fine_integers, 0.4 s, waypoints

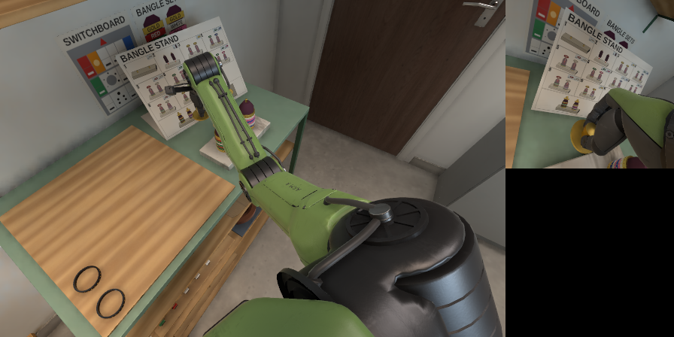R 683 -262 144, 3 1 -100, 95 -31 3, 11, tips 15 34 124, 21 61 126, 3 58 125, -12 54 122. Base. Head -37 53. Camera 110 -44 623, 48 -36 -80, -60 -80 0
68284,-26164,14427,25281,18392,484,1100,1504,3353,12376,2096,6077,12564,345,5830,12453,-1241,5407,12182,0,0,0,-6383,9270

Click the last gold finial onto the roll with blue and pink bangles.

65892,-37510,18760,28070,13927,421,0,1696,4766,11964,2018,4857,12151,379,5608,12346,-1242,5453,12184,0,0,3,-6379,9271
